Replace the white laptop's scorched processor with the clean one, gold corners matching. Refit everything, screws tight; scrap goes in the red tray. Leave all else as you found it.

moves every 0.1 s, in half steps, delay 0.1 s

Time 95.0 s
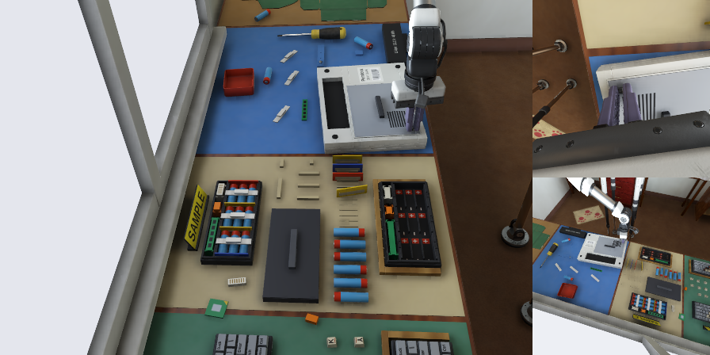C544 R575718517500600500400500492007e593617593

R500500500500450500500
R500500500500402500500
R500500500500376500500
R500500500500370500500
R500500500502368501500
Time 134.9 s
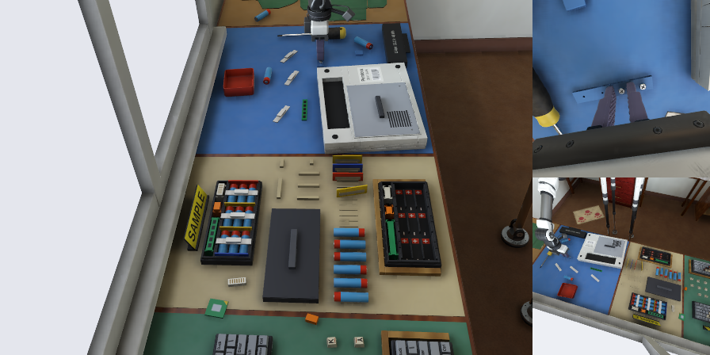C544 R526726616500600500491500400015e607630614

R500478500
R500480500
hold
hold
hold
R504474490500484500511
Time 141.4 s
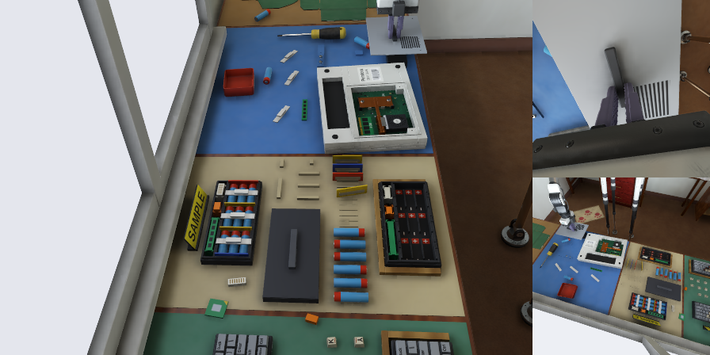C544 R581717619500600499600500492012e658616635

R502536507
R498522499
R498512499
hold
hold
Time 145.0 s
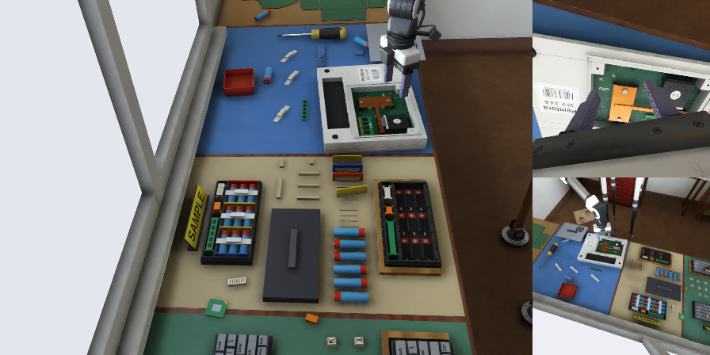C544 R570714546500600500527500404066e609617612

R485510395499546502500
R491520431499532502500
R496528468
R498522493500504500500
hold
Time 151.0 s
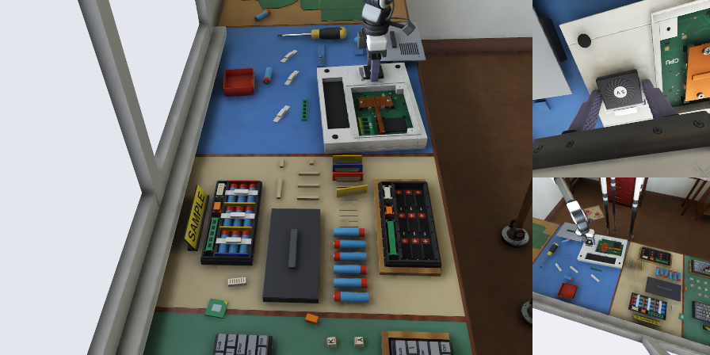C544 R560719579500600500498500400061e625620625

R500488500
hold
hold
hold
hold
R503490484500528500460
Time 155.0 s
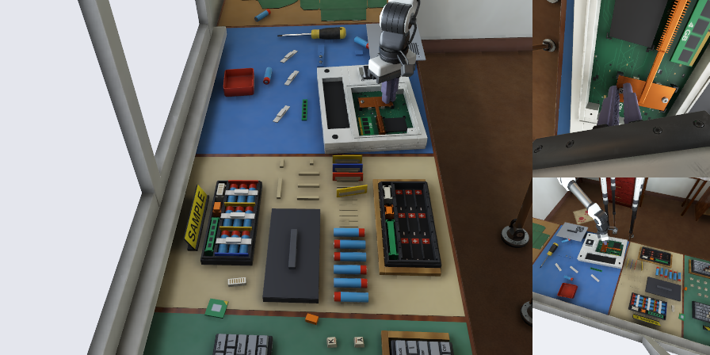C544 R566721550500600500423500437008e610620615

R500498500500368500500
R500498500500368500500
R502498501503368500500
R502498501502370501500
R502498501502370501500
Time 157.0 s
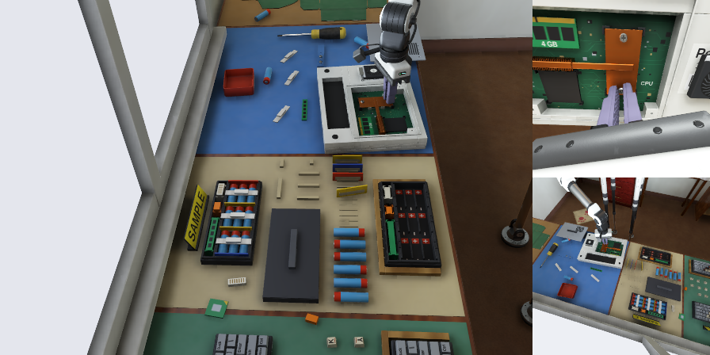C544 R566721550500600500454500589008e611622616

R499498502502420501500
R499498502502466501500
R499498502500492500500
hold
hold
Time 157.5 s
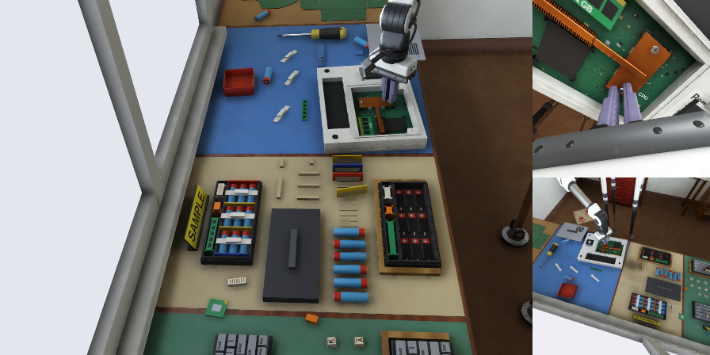C544 R566721550500600500425501566008e611621616

hold
R500498500502502501510
R500498500502502501505
hold
hold
hold
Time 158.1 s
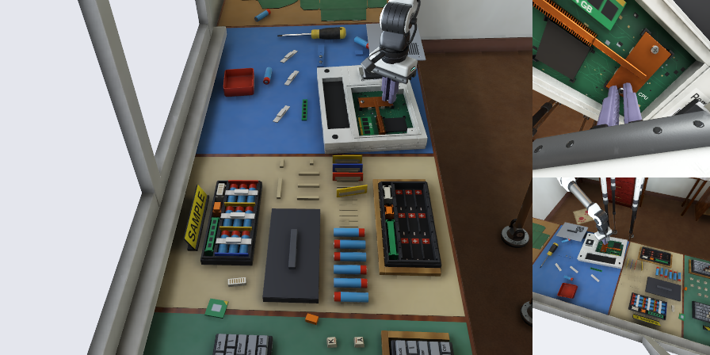C544 R566721550500600500425500567013e611621616

R500500500
R500500500500526500500
R500498500498574499500
R500496500498614499500
R500498500500630500500
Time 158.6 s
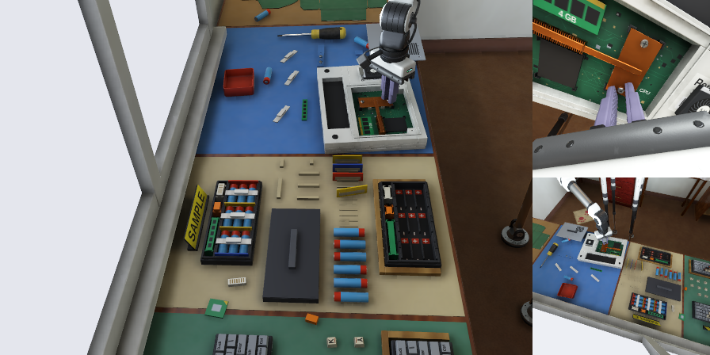C544 R566721550500600500460500592013e611621616

R500500500500632500500
R500500500499632502500
R500500500499632502500
R500500500500630500500
R500500500498630499500
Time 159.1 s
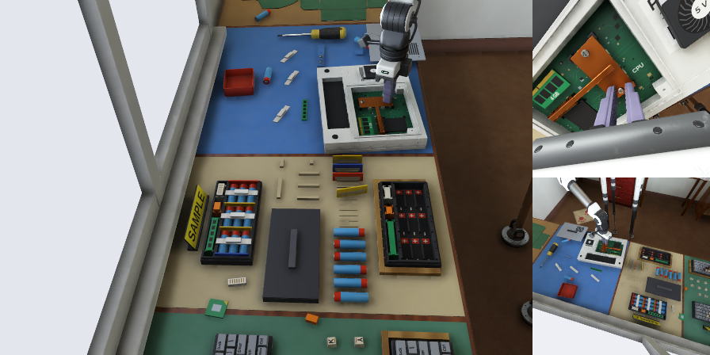C544 R566721550500600500565500576013e611620615

R500500500498632499500
R500500500499632502500
R500500500499632502500
R500500500500630500500
R500500500498630499500
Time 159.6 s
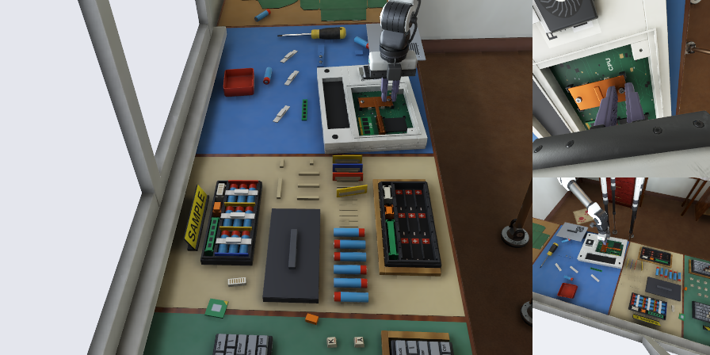C544 R566721550500600500596500474013e611620615

R500500500500632500500
R500500500499632502500
R501500498499632502500
R500500500498630499500
R500500500498630499500
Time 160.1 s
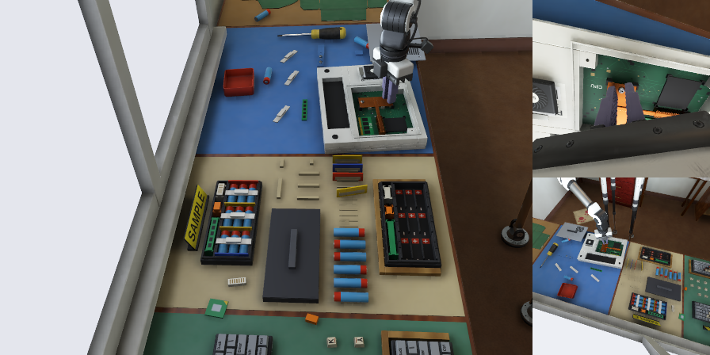C544 R566721550500600500518500402013e611619615

R500498500500632500500
R500498500500632500500
R500500500500632500500
R500502500498632499500
R500500500498632499500
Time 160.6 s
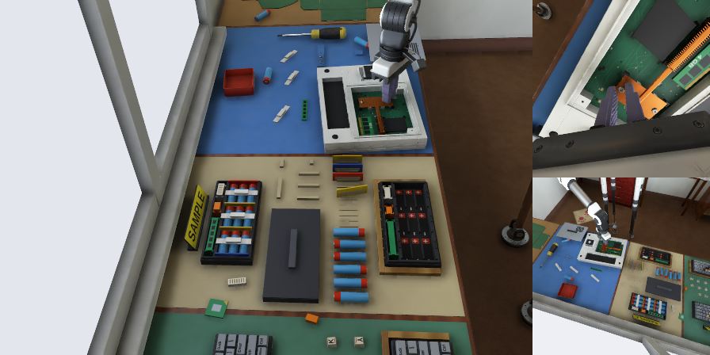C544 R566721550500600500419500442013e610618614

R500500500500630500500
R500502500500630500500
R500504500500604500500
R500504500500558500500
hold
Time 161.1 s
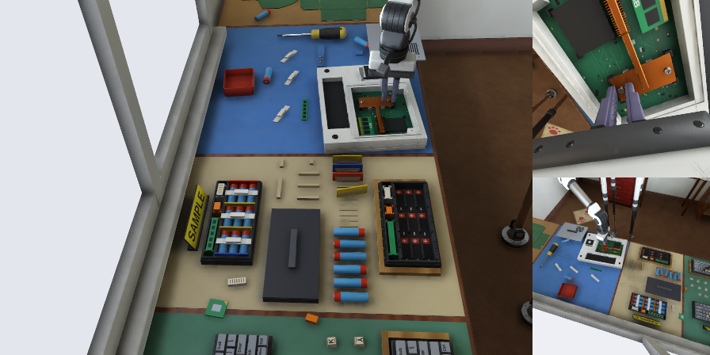C544 R566721550500600500404500529013e610618614

R500500500
hold
R500500500500500500487
hold
hold
hold
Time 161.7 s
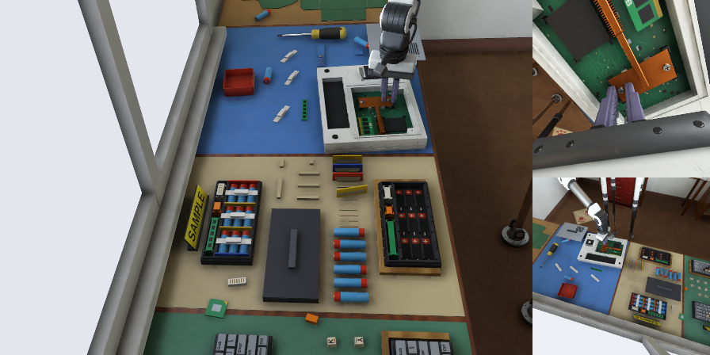C544 R566721550500600500405500530008e610618614

hold
hold
R500500500500492500500
R500500500500450500500
R500500500500404500500
R500500500500374500500
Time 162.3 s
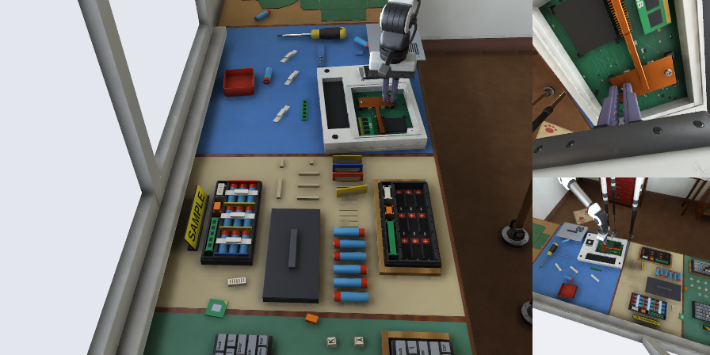C544 R566721550500600500400500499008e610618614

R500500500500370500500
R500500500500368500500
R500500500500368500500
R500500500502368501500
R500500500502370501500
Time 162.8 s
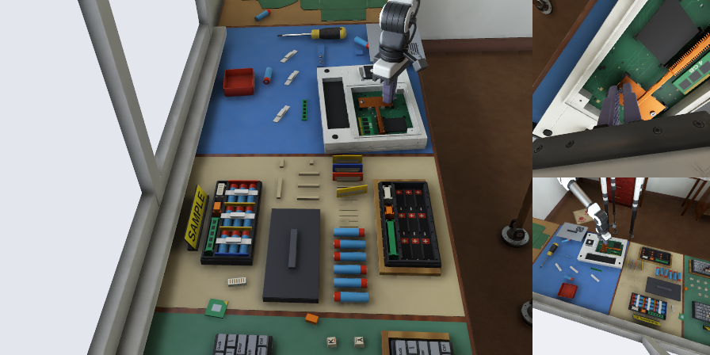C544 R566721550500600500458500409008e610619615

R500500500502370501500
R502500501501368498500
R502500501503368500500
R502500501502368501500
R502500501502368501500
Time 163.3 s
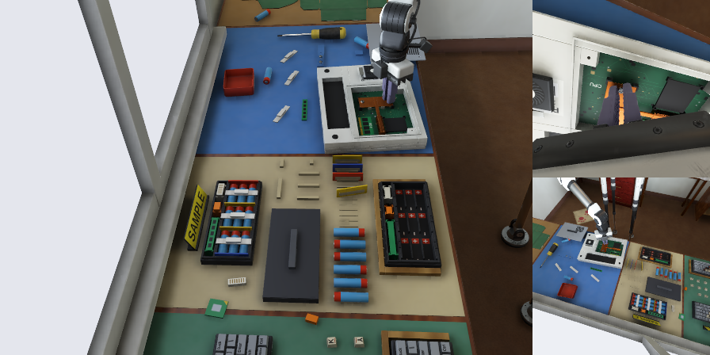C544 R566721550500600500564500423008e610619615

R502500501501368498500e502508504
R500500503503370500500
R500500503503370500500
R500500503502368501500
R500500503500368500500
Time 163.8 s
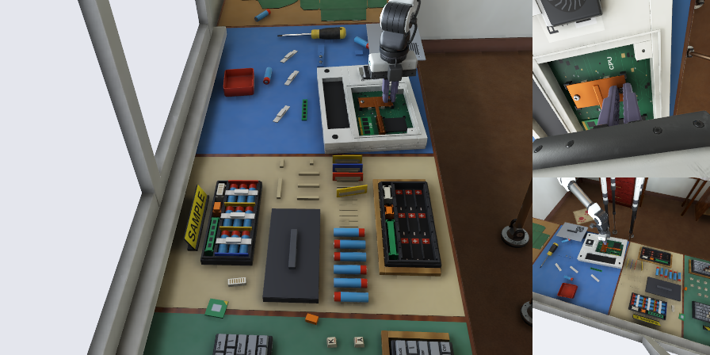C544 R566721550500600500597500524008e611620615

R499500502501368498500
R499500502503370500500
R499500502502370501500
R499500502502368501500
R499500502502368501500
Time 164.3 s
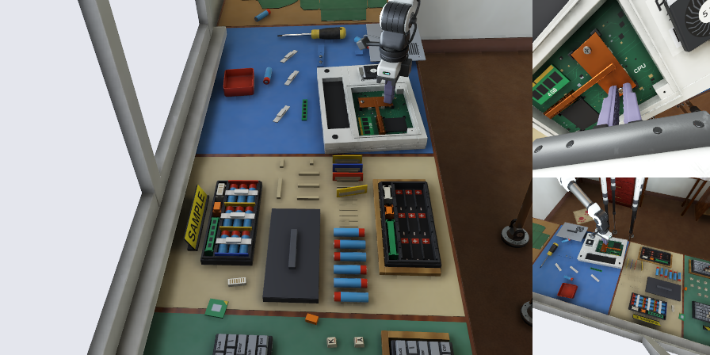C544 R566721550500600500520500598008e611621616

R499500502502368501500
R499500502502370501500
R499500502502378501500e500504500
R499500502502418501500
R499500502502464501500
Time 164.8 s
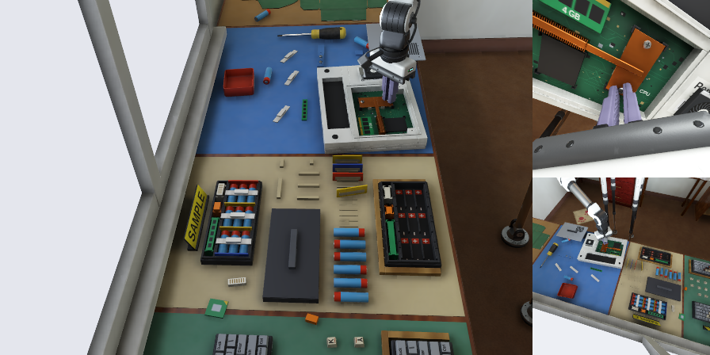C544 R566721550500600500428500569008e611621616

hold
hold
R500500500500500500510
R500500500500500500505
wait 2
R500500500500510500500
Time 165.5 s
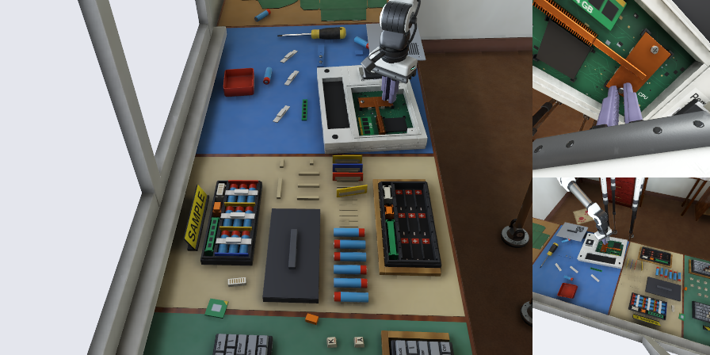C544 R566721550500600500425500566013e611621616

R500498500500550500500
R500496500500596500500
R500496500500624500500
R500498500498632499500
R500500500498632499500
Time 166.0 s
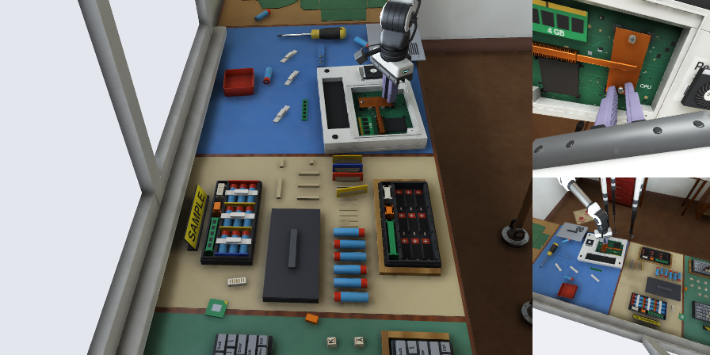C544 R566720550500600500481500598013e611621616

R500500500500632500500
R500500500500630500500
R500500500499630502500
R500500500499632502500
R500500500500632500500
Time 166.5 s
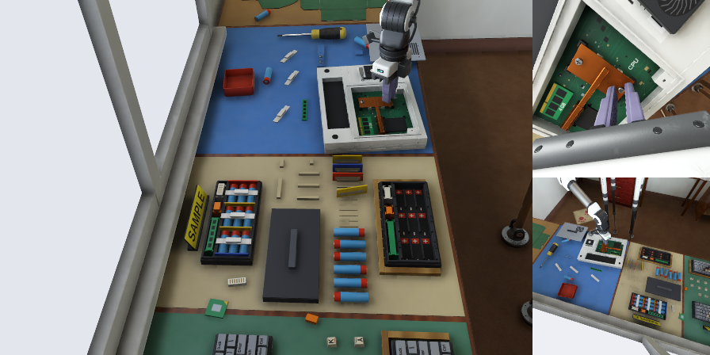C544 R566720550500600500580500560013e611620615

R500500500498632499500
R500500500497630500500
R500500500499630502500
R500500500500630500500
R500500500500632500500
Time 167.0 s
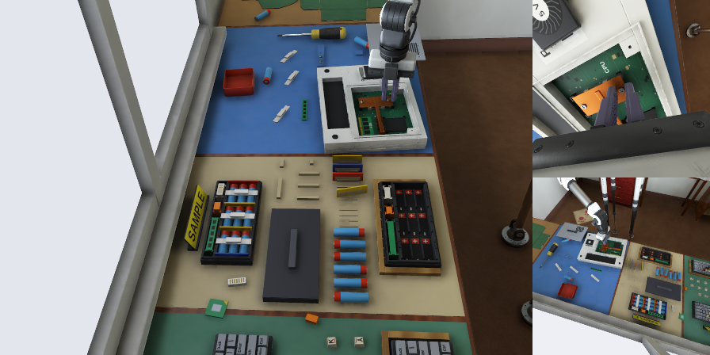C544 R566720550500600500588500453013e611619615

R500500500498632499500
R500500500498632499500
R500500500500632500500
R500500500500630500500
R501500498500630500500
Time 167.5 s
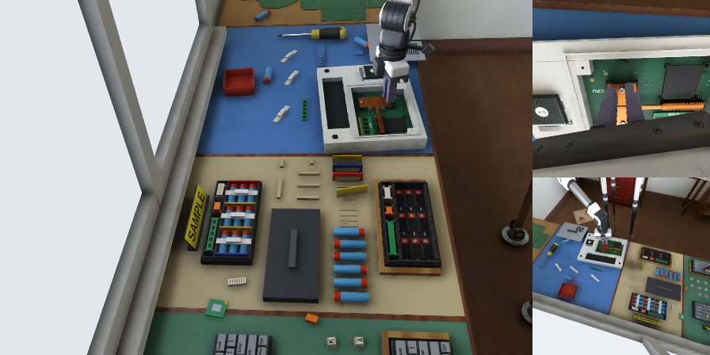C544 R566720550500600500496500400013e611618615

R500500500500632500500
R500500500500632500500
R500500500499632502500
R500500500499630502500e497488492
R500502500498630499500
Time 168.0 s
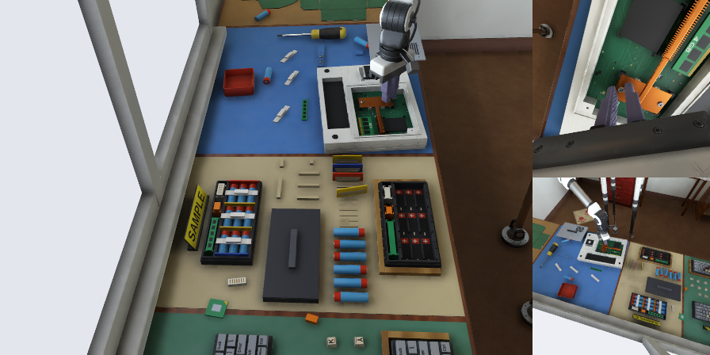C544 R566720550500600500408500461013e610617614

R500504500498622499500
R500504500500582500500
R500500500500536500500
hold
hold
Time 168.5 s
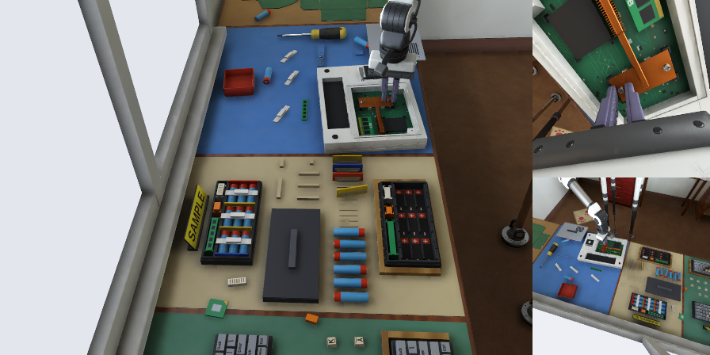C544 R566721550500600500404500530013e610616613

hold
R498500499500500500487
hold
hold
hold
hold
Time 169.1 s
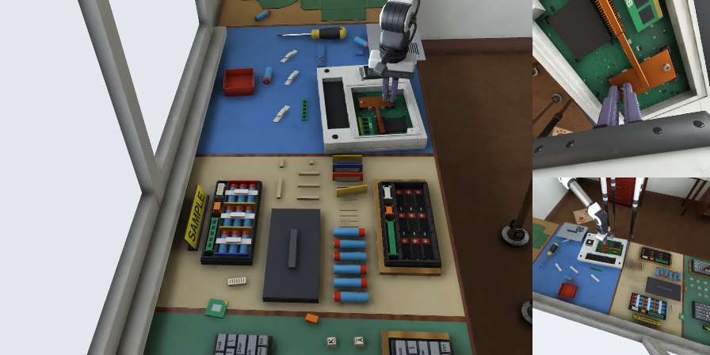C544 R566721550500600500404500530008e610616613

hold
R500500500500472500500
R500500500500424500500
R500500500502386501500
R500500500502372501500
R500500500500370500500
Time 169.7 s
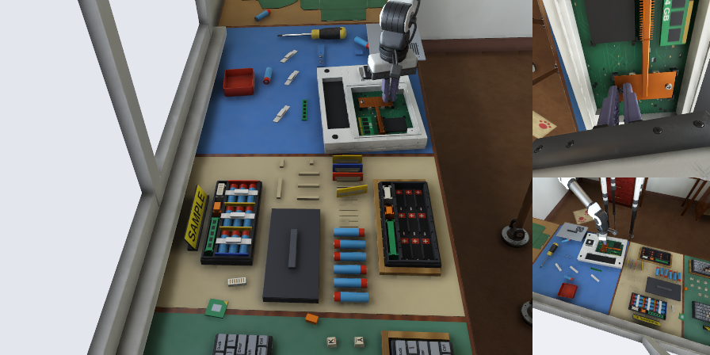C544 R566721550500600500406500465008e610616613

R500500500500368500500
R500500500500368500500
R500500500502368501500
R500500500502370501500
R500500500500370500500
